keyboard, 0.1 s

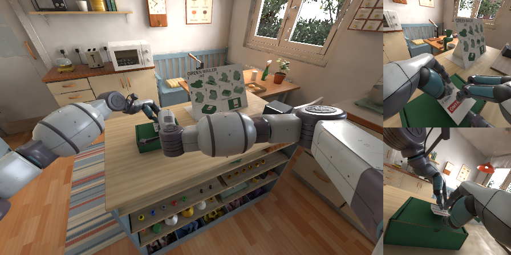R -134 445 575, -22 81 55, -4 -57 82, 21, tips 21 36 154, 30 77 155, 6 77 154. L -161 452 648, 59 81 -3, -10 3 -99, 10, tips 22 -43 154, 30 -73 155, 6 -72 154. Base. Head -19 38. Camera 551, 0 61 79, 100 0 0

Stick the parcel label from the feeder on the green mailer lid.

R> d1 s2 k1 thumb 1 0 -1 L> z2
